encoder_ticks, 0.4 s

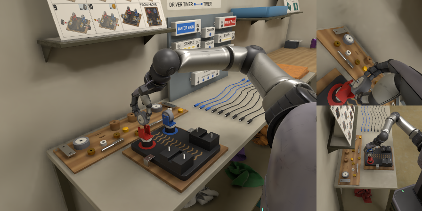R joints 124 70 71 124 -109 -84 74, 471 -226 131, 0 0 -100, 93 -36 0, 36, tips 13 15 104, 20 63 105, 5 63 105, -8 36 47. Torso joints 702. Base. Camera 173 305 426, 38 -83 -40, -92 -40 -5
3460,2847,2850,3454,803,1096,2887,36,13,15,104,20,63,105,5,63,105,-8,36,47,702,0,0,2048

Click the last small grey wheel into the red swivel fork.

3452,2842,2844,3448,799,1103,2877,21,14,37,99,19,50,102,5,51,102,-8,35,47,702,0,0,2048
